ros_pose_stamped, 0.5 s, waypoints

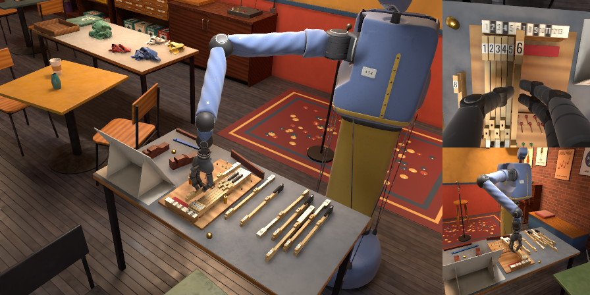R 721 -635 100, 4 -3 -100, -22 -98 2, 6, tips 0 -15 176, 15 14 177, -15 14 178. Base. Camera 1999 87 1293, -75 -37 -55, -45 89 2
pose: {position: {x: 0.7209, y: -0.6354, z: 0.1004}, orientation: {x: 0.994, y: -0.111, z: 0.022, w: 0.013}}
gripper: {position: 0.0063}
thumb: {thumb_x: 0.0000, thumb_y: -0.0146, thumb_z: 0.1758}
index: {index_x: 0.0152, index_y: 0.0141, index_z: 0.1774}
middle: {middle_x: -0.0152, middle_y: 0.0143, middle_z: 0.1775}
base: {forward: 0.0000, left: 0.0000, turn_left: 0.000}

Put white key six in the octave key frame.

pose: {position: {x: 0.7213, y: -0.6329, z: 0.0872}, orientation: {x: 0.994, y: -0.110, z: 0.021, w: 0.013}}
gripper: {position: 0.0000}
thumb: {thumb_x: 0.0000, thumb_y: 0.0075, thumb_z: 0.1649}
index: {index_x: 0.0152, index_y: -0.0032, index_z: 0.1701}
middle: {middle_x: -0.0152, middle_y: -0.0036, middle_z: 0.1696}
